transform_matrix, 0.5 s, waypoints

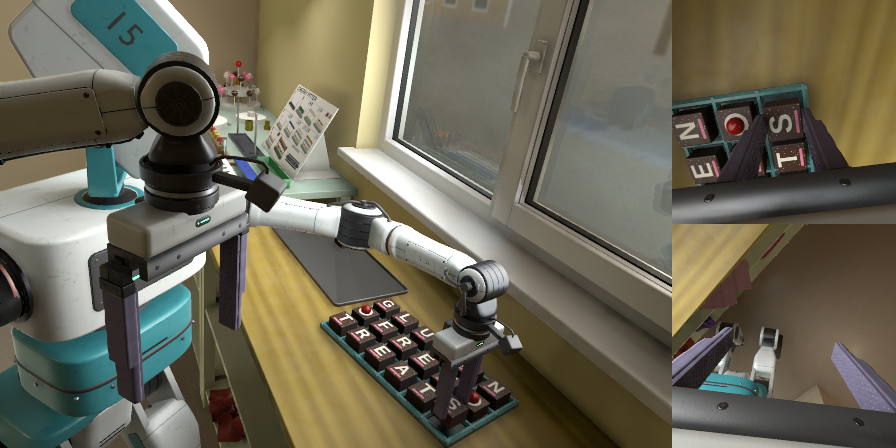R 401 -183 369, 0 0 -100, 0 -100 0, 128. L 606 264 56, 0 0 -100, -42 -91 0, 45. Base. Camera 717 -503 726, -41 81 -42, 87 49 10
right matrix: 1.000 -0.001 -0.001 0.401 -0.001 -1.000 0.001 -0.183 -0.001 -0.001 -1.000 0.369; gripper: 0.128
left matrix: 0.908 -0.420 0.003 0.606 -0.420 -0.908 -0.004 0.264 0.004 0.002 -1.000 0.056; gripper: 0.045
base: 0.000 0.000 0.000

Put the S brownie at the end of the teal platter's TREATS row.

right matrix: 1.000 -0.001 0.000 0.401 -0.001 -1.000 0.001 -0.183 0.000 -0.001 -1.000 0.369
left matrix: 0.908 -0.419 0.004 0.605 -0.419 -0.908 -0.004 0.264 0.005 0.002 -1.000 0.036; gripper: 0.051
